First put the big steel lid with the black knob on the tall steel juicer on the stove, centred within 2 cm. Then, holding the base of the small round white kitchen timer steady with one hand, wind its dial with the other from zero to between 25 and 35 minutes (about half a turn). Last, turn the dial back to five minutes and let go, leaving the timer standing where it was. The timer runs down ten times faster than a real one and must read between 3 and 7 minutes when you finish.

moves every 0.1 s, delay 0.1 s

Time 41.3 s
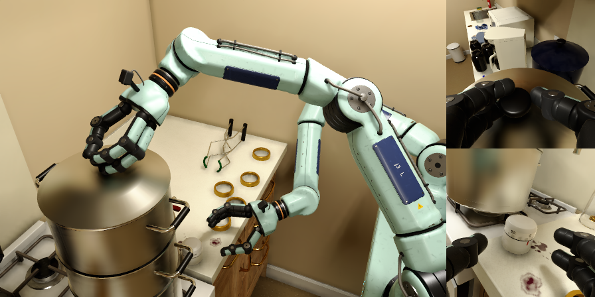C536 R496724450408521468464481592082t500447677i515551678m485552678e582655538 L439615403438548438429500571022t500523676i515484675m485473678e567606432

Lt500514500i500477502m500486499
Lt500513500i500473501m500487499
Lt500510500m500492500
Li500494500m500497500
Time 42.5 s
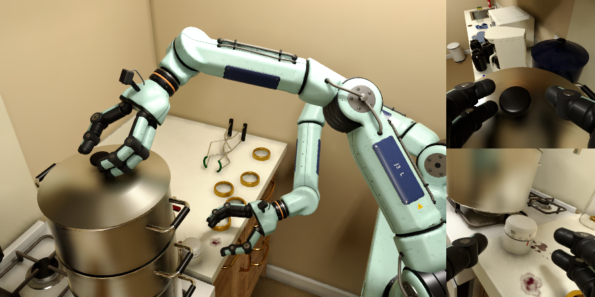C536 R496724450408521468464481592082t500447677i515551678m485552678e582655538 L440614404438549438429500571066t500545677i515457678m485457678e568605432

L520485522501499500500t500509500i500491500m500491500
L527487532503496499500
L531493539504494498500
L531504544504494497500
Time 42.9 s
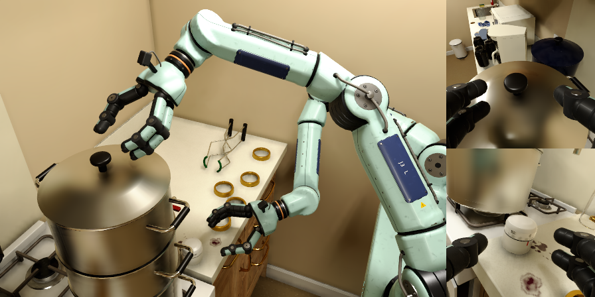C536 R496724450408521468464481592082t500447677i515551678m485552678e582655538 L451609416441551437427498568083t500554677i515448678m485448678e571606435

L529515545504494497500
L526524543504493497500
L524531541504493497500
L521536538505493497500
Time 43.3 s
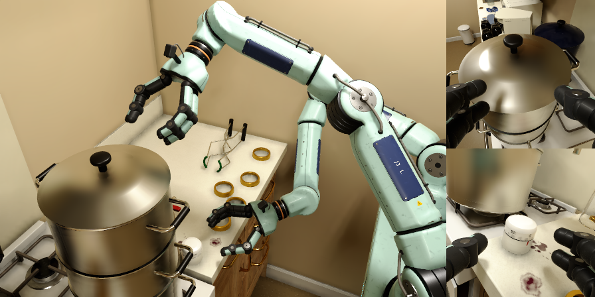C536 R496724450408521468464481592082t500447677i515551678m485552678e582655538 L462618434448556436421497561083t500554677i515448678m485448678e571613441

L520540537505493497500
L518543533505493496500
L516545531505493496500
L514547528505493497500
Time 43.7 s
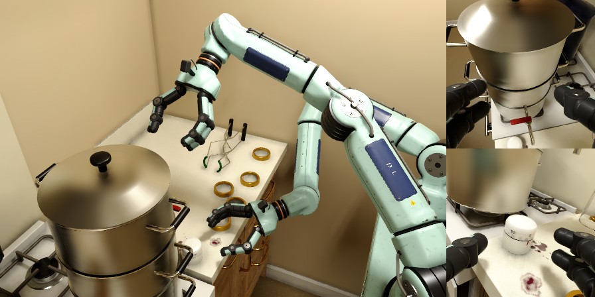C536 R496724450408521468464481592082t500447677i515551678m485552678e582655538 L470635449457563435415496553083t500554677i515448678m485448678e569622447

L513549526505493497500
L512550524505494497500
L510551521505494497500
L509552517505494497500
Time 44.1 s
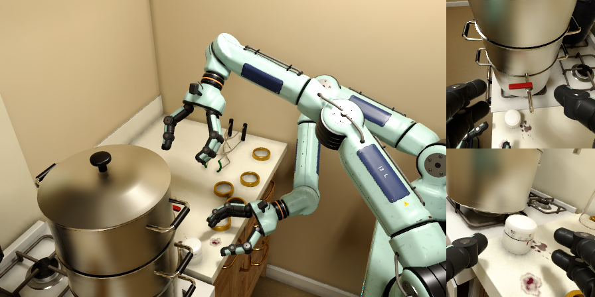C536 R496724450408521468464481592082t500447677i515551678m485552678e582655538 L476656459465568436411496545083t500554677i515448678m485448678e568631452

L507554514505494497500
L505555510505493497500
L504555507505493497500
L502555501505494497500
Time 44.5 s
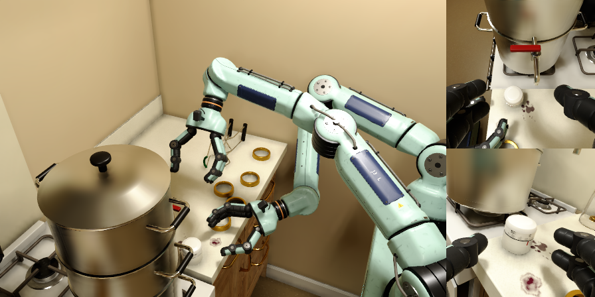C536 R496724450408521468464481592082t500447677i515551678m485552678e582655538 L478679464474574437407497535083t500554677i515448678m485448678e567641455

L500555495505494497500
L497552488505494498500e502519507
L494548482505495498500
L493539479504495498500
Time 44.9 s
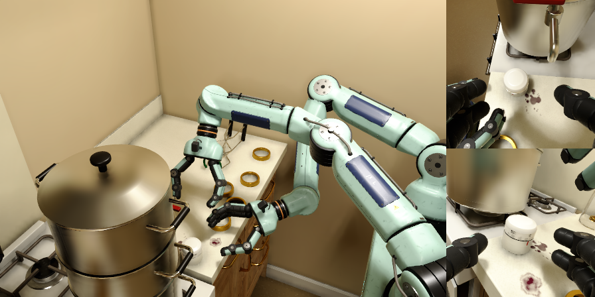C536 R496724450408521468464481592082t500447677i515551678m485552678e582655538 L477702459482578440404499527083t500554677i515448678m485448678e567648458

L493529479504496498500
L494519483503497499500
L496511489
L499504495
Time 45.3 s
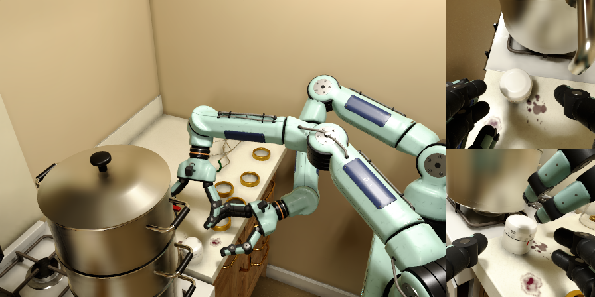C536 R496724450408521468464481592082t500447677i515551678m485552678e582655538 L475711452487581443403500522083t500554677i515448678m485448678e566650457

L500501499
hold
L500500500
hold
R498501499 L500501499
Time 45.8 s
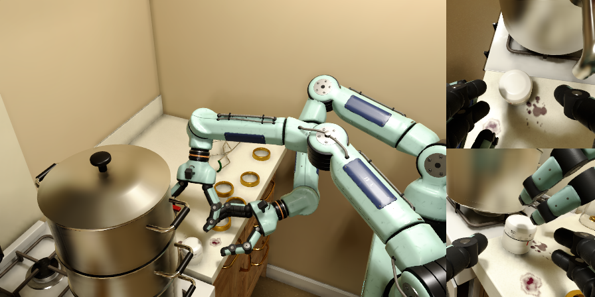C536 R496724450408521468464481592082t500447677i515551678m485552678e582655538 L475712452486581443403500523083t500554677i515448678m485448678e566650458

R494503498 L499503497
R487506496 L499506495
R479510493 L499508494
R474512492500500501500 L498509494501500500500
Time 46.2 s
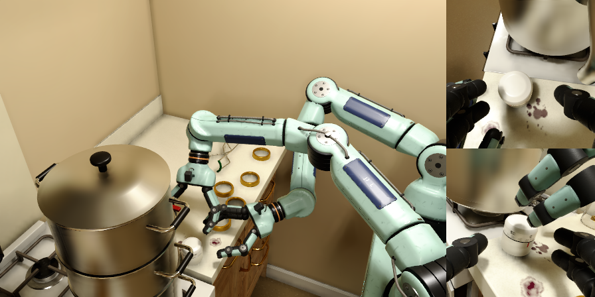C536 R491726448408521468464481592082t500447677i515551678m485552678e579657536 L474714450486581443403500523083t500554677i515448678m485448678e567651458

R473513491 L498509493
R475512492 L498508493
R478510492 L499507495
R483509494 L499505496
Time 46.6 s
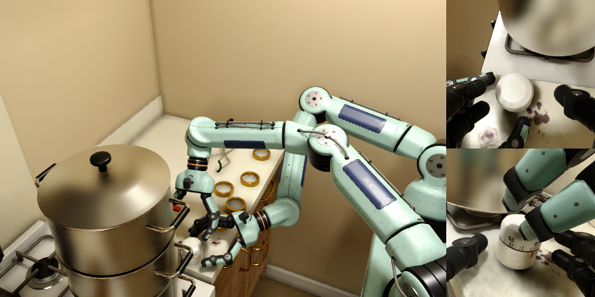C536 R480732445407520468464481592082t500447677i515551678m485552678e574663530 L474717448486581443403499523083t500554677i515448678m485448678e567652458

R487506496
R492504497
hold
hold
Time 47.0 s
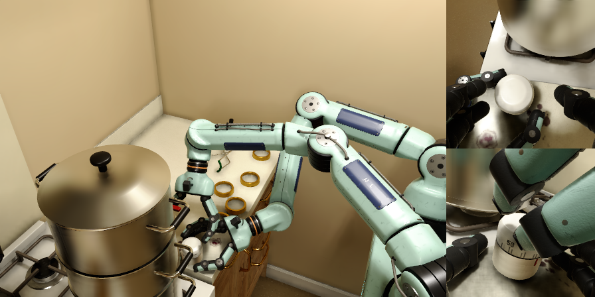C536 R477734443407520468465481592082t500447677i515551678m485552678e572665528 L474718447486581443403499523083t500554677i515448678m485448678e567652458

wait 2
Rt500511500i500513500m500489500
Rt500513500i500511500m500490501
Ri500515499m500491501
Ri500513499m500491501
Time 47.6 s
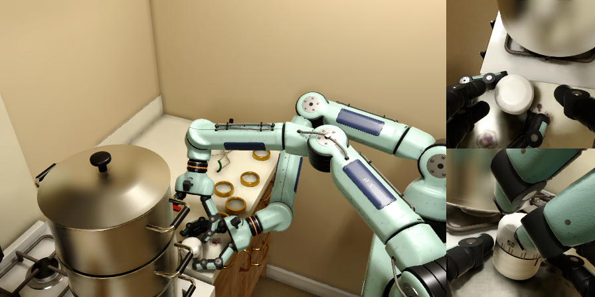C536 R477733443407520468465481592073t500457677i515562678m485543679e572665528 L474718447486581443403499523083t500554677i515448678m485448678e567652458

Rt500505499m500490500
Rt500505499i500508500m500490500
Rt500506498i500506500m500490500
Rt500507498i500506500m500490500
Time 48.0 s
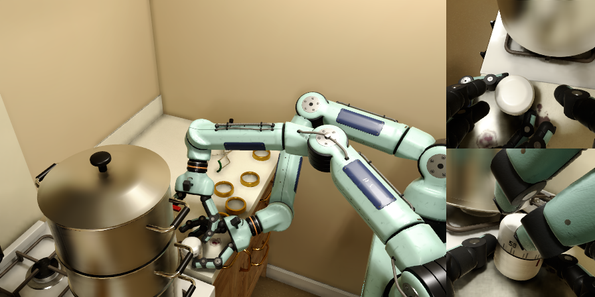C536 R477733443407520468465481592074t500459677i515574678m485538680e572665528 L474718447486581443403499523083t500554677i515448678m485448678e567652458

Rt500507498i500506500m500489499
Rt500508499i500506500
Ri500506500
Rt500508500i500506500
hold
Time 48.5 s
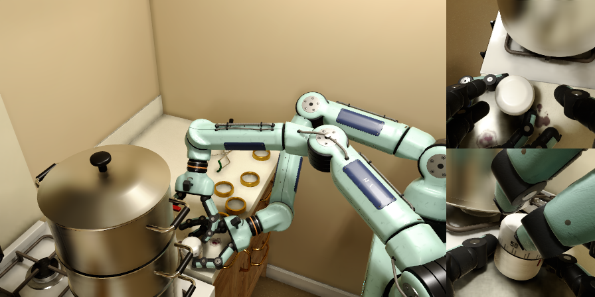C536 R477733443407520468465481592078t500460677i515584678m485538681e572665528 L474718447486581443403499523083t500554677i515448678m485448678e567652458

L501503498t500496500i500503500m500504500
L502509494t500493500i500507500m500507500
L503514492t500490500i500510500m500510500
L503516493t500489500i500512500m500511500
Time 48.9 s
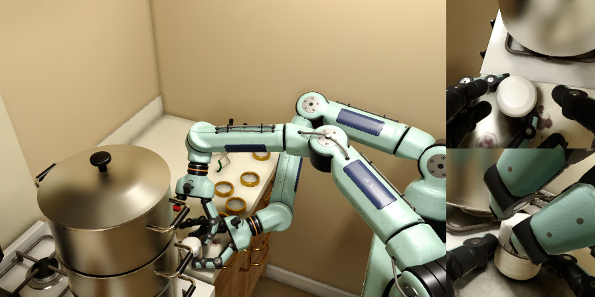C536 R477733443407520468465481592079t500460677i515586678m485538681e572665528 L474721445486581443403499523072t500548677i515453678m485454678e568653459

L502514496t500488500i500512500m500512500
L500510498t500497500i500502500m500502500
L500506499t500492498i500505499m500506499
Lt500487497i500509498m500512498
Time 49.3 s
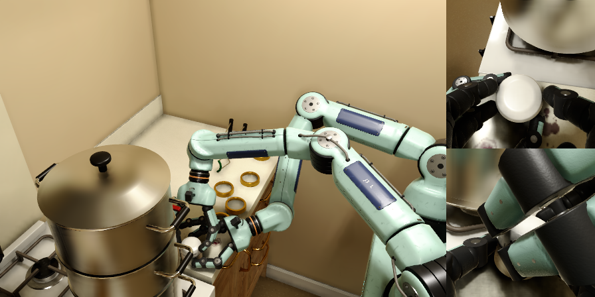C536 R477733443407520468465481592079t500460677i515586678m485538681e572665528 L475725444486581443403499523056t500540676i515462678m485460678e569656460

L500501499501503499500t500481495i500514497m500516497
L501500499502509499500m500516497
L502500499503514499500t500480495i500515497m500519496
L502500499503518499500t500480495
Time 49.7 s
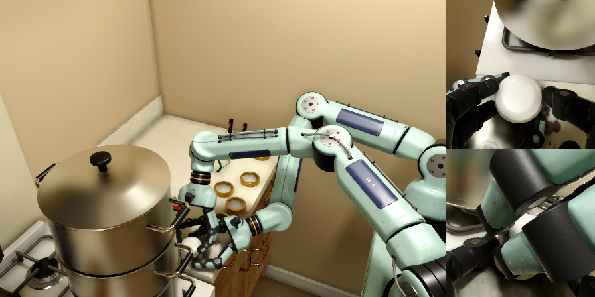C536 R477733443407520468465481592079t500460677i515586678m485538681e572665528 L475726444481583447406500533052t500538676i515464678m485461678e573652461

L502500499504519499500
L502500499504519498500
L501500499503519498500
L501500499502520498500
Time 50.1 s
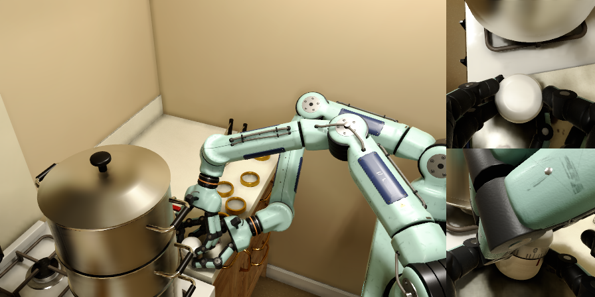C536 R477733443407520468465481592079t500460677i515586678m485538681e572665528 L475726444470586458418500558052t500538676i515465677m485461678e581643461

L502500499502520499500
L502500499502520499500
L502500498501520500500
L501501498501520500500
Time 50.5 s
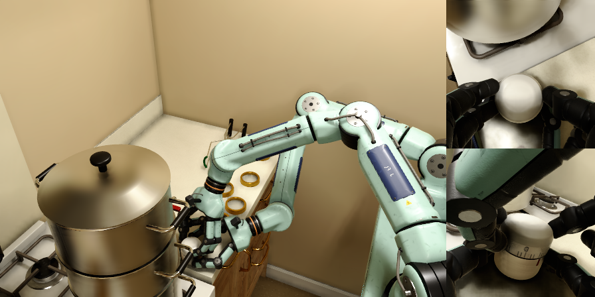C536 R477733443407520468465481592079t500460677i515586678m485538681e572665528 L475725444460587469439500579052t500538676i515465677m485462678e585633458

L501501499500520500500
L501500498500520499500
L501500498501519499500
L500500498501519499500
